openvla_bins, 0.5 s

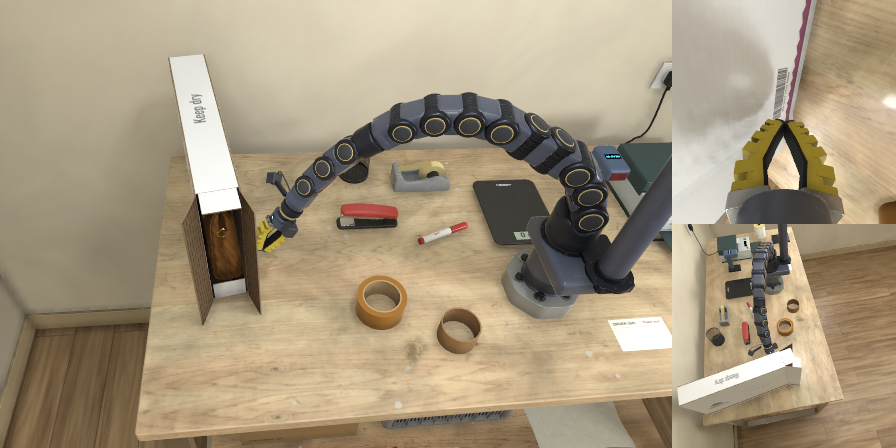R -149 40 1149, -57 67 48, 75 19 63, 0. Camera 1878, 7 -67 -74

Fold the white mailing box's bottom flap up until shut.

105 145 137 124 126 138 0
